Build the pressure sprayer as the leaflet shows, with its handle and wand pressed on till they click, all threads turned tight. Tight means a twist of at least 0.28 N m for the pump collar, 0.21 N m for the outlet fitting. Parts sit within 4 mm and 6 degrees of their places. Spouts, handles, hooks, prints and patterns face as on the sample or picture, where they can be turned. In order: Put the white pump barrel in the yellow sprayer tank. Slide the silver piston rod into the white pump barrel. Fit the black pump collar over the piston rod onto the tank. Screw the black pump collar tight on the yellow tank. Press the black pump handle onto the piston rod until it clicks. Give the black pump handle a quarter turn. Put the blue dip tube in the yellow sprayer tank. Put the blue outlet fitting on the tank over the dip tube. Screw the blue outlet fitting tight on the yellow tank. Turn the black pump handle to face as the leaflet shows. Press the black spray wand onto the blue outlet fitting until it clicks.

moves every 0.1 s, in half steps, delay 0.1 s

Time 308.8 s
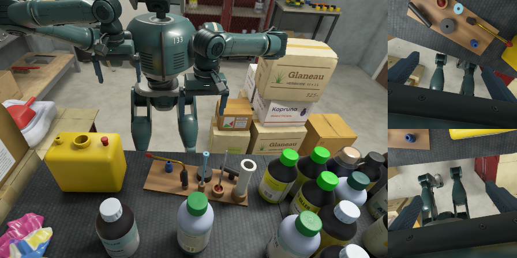C542 R446602422501600500401501488110e373560435 L512611393500600500401500487110e570572439

hold
E509499
E533496
E565492
E598487
E623484
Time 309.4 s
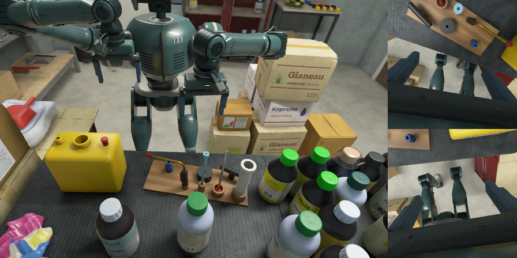C542 R446602422501600500401501488110e373560435 L512611393500600500401500487110e570572439

E634483
E631484
E614486
E584489
E549494
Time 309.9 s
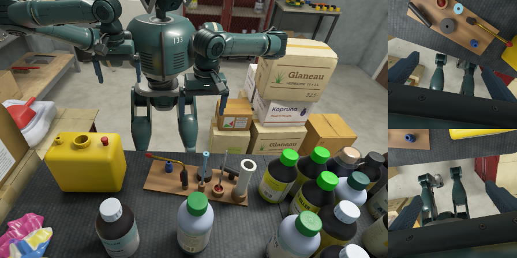C542 R446602422501600500401501488110e373560435 L512611393500600500401500487110e570572439

hold
hold
hold
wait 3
R500498500 L500498500
R500490500e500490500 L500490500e500490500
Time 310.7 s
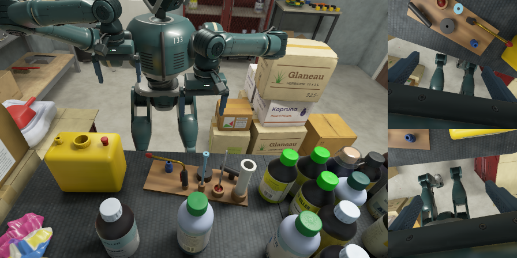C542 R446602422501600500401501488110e373560435 L512611393500600500401500487110e570572439

R500478500e500476500 L500478500e500476500
R500464500e500464500 L500464500e500464500
R500454500e500458500 L500454500e498458501
R500450500e501456502 L500450500e497456500
R500452500e501458502 L500452500e498458501
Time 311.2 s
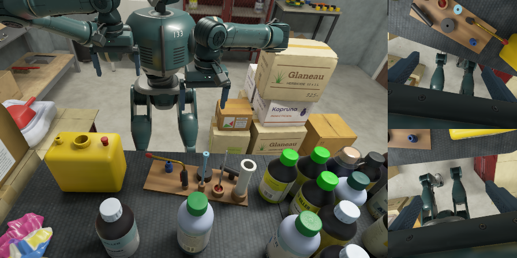C542 R446594422501600500401501488110e373553435 L512603393500600500401500487110e570565440

R500460500e500462500 L500460500e500462500
R500464500e499462498 L500462500e500462500
R500464500e499462498 L498464501e500460500
R500462500e500460500 L498462501e500460500
R500460500e500460500 L500460500e500460500
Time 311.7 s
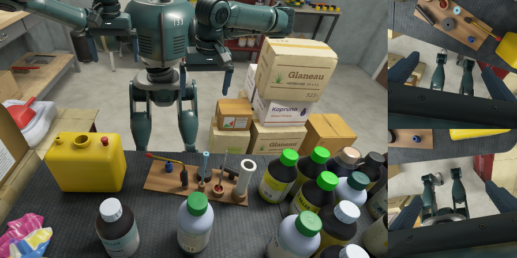C542 R446582422501600500401501488110e373542435 L512592393500600500401500487110e570553440

R500460500e500460500 L502460499e500460500
R500462500e500460500 L500462500e500462500
R500464500e500462500 L500464500e500462500
R500470500e499464498 L500470500e502464499
R500482500e499474498 L500482500e503474500
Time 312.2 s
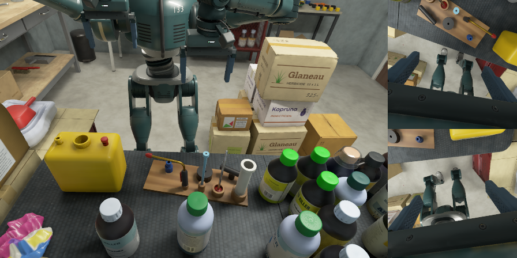C542 R446572422501600500401501488110e373531435 L512581393500600500401500487110e570542440

R500494500
hold
hold
hold
hold
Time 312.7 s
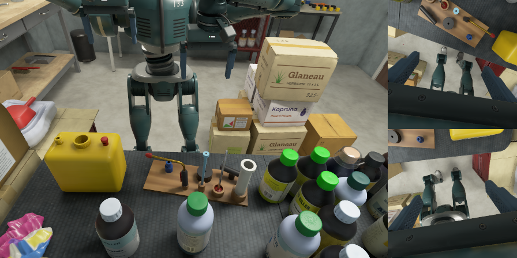C542 R446569422501600500401501488110e373528435 L512579393500600500401500487110e570539440

L500498500 B501501500
B503505498
B506511496
B510516494
B514522492
B517526490
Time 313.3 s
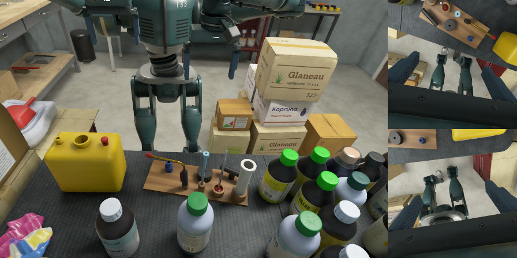C542 R449569420501600499401501489110e376528434 L515579390500600500401500488110e574539437

B519530488
B520533487
B521534487
B522535487
B522535487
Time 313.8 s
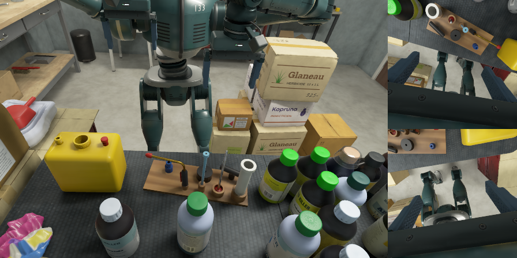C542 R463569413501600500400501493110e391528430 L528579380500600500400500493110e588539424

R500500500 B521533487
B520530488
B517527489
B514523491
B511518493
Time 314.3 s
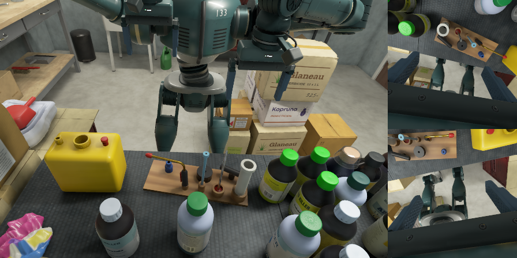C542 R478569404501600500400501498110e406528425 L540579368500600500400500497110e603539409

B509514495
B505508497
hold
hold
R508506497500500500460 L508498509500496500500
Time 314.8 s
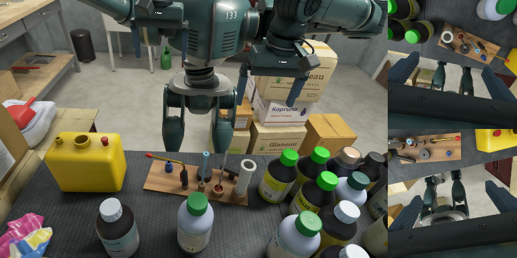C542 R483569401500600500400500499110e411528423 L545579364500600500400500499110e608539404

R524516487500498500460 L524500516500492500500
R547532476500498500460 L548502531500486500500
R564544468500498500500 L565500545500480500500
R577552461500498500500e568500447 L576500557500476500500
R582556458500496500500e575504448 L583500561500474500500
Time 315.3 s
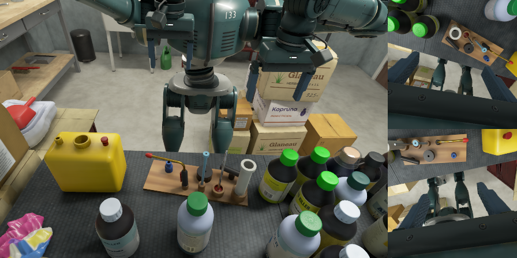C542 R492576396501600500400500498079e419528415 L554579371500600500401500489110e618540409

R584558456500496500500e579512449 L587500563500472500500
R584556456499496499500 L586500561500472500500
R584558456499496499500 L586500561501472499500
R584558456499496499500 L586500561501474499500
R584558456499496499500 L579500557500474500500e551522582
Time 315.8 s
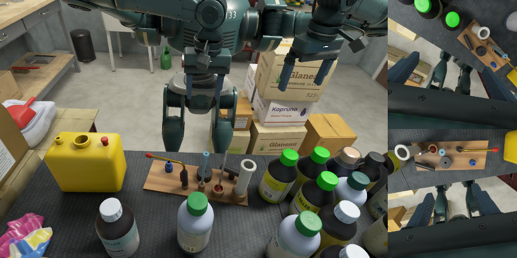C542 R515591384500600500400500495066e441532402 L577579387500600499407499463110e638545428

R584558456500496500500 L569500550501478501500
R581564456500496500500 L551500537503484500500
R577570458497496500500 L531500523501490499500
R569576462499496499500e581550490 L513500510
R562582466e575552496
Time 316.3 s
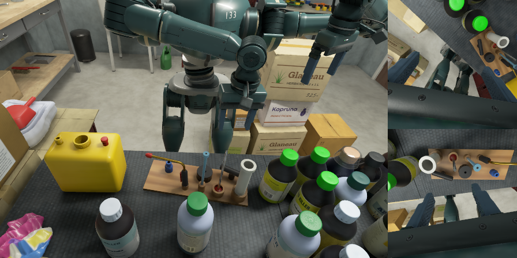C542 R537609373500600500400500491066e466544395 L594579399499600499415499447110e648551445

R550584473499498499500
R534582480499496499500
R517564489
R506540494
R501518499
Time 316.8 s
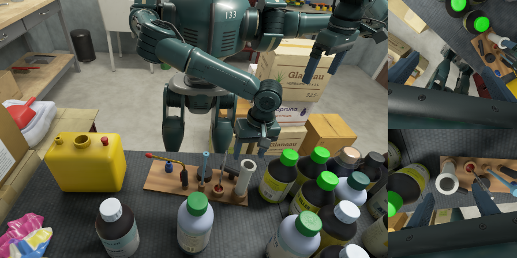C542 R549630367500600501401500488066e481558394 L594579399500600500415500447110e648551446

hold
hold
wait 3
L501500499
R501500499
hold
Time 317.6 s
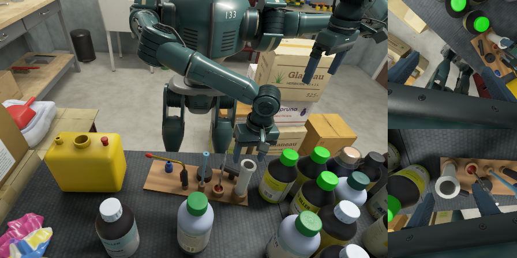C542 R549632367501600500401501488066e481559394 L594579399500600500415500447110e648551446

hold
hold
E493501
E471506
E440513
E407521
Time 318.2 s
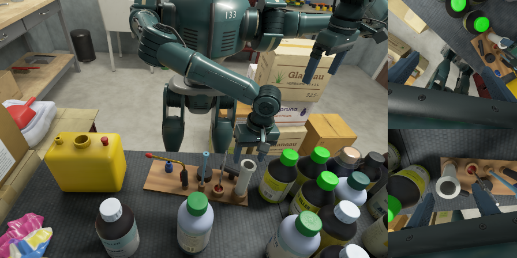C542 R549632366501600500401501488066e481559394 L594579399500600500415500447110e648551446

E379527
E361531
E356532
E366530
E386525
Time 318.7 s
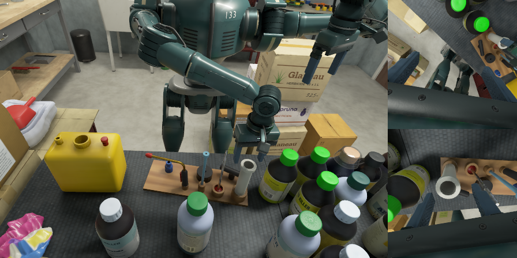C542 R549632366501600500401501488066e481559394 L594579399500600500415500447110e648551446

E418518
hold
hold
hold
hold
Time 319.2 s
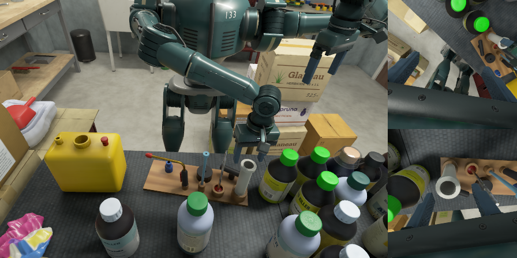C542 R549632366501600500401501488066e481559394 L594579399500600500415500447110e648551446

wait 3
R507502502
R514508504499498503500
R512520505
R507530502
R502528499
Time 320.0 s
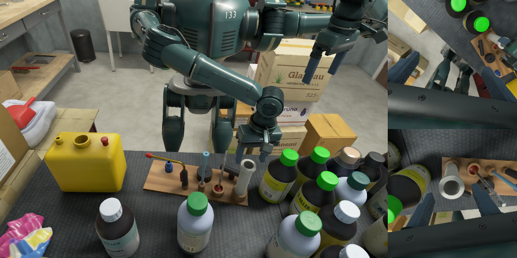C542 R551634367499600500401499487066e484561395 L595579399500600500415500447110e648551446

R500522500
R501512502
hold
hold
R500500500500500500460
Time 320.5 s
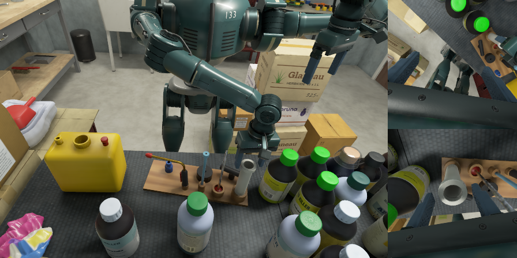C542 R551639367499600500401499487066e485564395 L594579399500600500415500447110e648551446

R500500500500500500460
R500500500500500500460
R500500500500500500460
R500500500500500500490
R500500500500500500490
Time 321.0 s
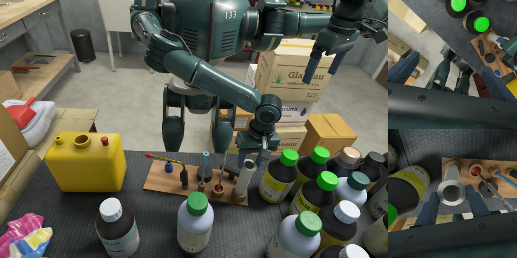C542 R551639367500600500401499487047e485564395 L594579399500600500415500447110e648551446

R500500500500500500490
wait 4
R500486500
R500470500
R499448498
R499430498
R498414501
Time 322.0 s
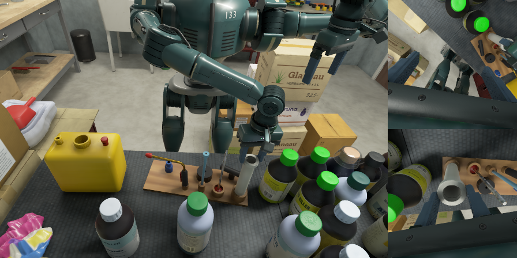C542 R551631367500600500401500487047e484560395 L594579399500600500415500447110e648551446

R498404501
R496398501
R493392498
R487392500
R482392502e486442515
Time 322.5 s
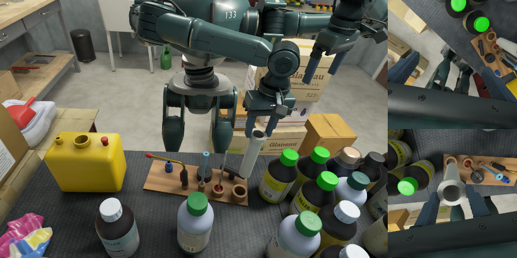C542 R550603367500600500401500487047e481547396 L594579399500600500415500447110e648551446

R474394504e480442517
R465396503
R451406505
R435414506
R419436509
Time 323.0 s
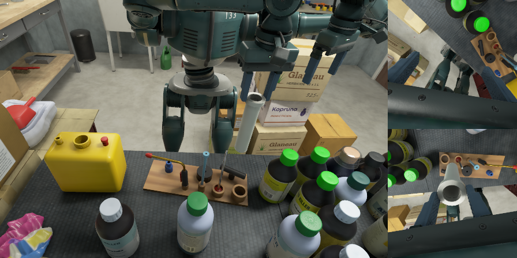C542 R540576368500600499401500487047e474532400 L595579399500600500415500447110e648551446

R404456510
R396482510
R392502511e393496513
R392516511e395504519
R390522512e398512522
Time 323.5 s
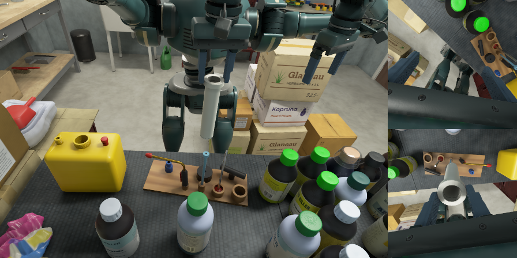C542 R513569371500600499401500487047e449527403 L594579399500600500415499447110e648551446

R392524511
R392522511
R395522513
R395522513
R394522511e421526548
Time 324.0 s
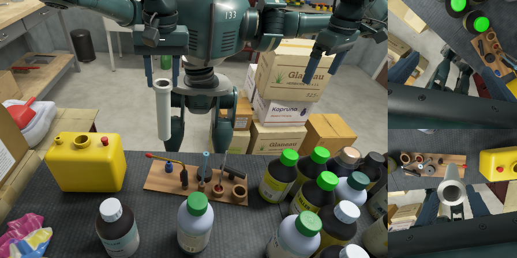C542 R483575374500600499401500487047e422533411 L594579399500600500415499447110e648551446

R394522511e427528553
R392520511e430530558
R393522513
R393522513
R395520513
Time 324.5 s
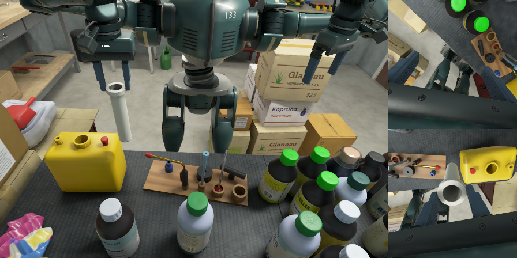C542 R454581377500600499401500487047e401542426 L594579399500600500415500447110e648551446

R402518510
R415518508
R437514506
R461508504
R482502502
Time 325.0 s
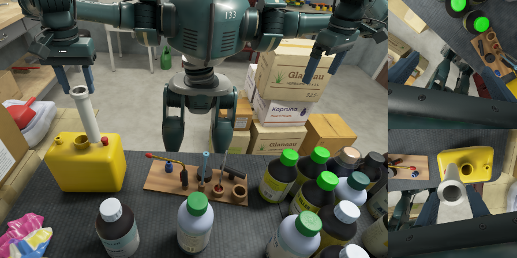C542 R431586380499600499401499487047e391551439 L594579399500600500415500447110e648551446

hold
hold
hold
R492500502
R481502506
R464502513
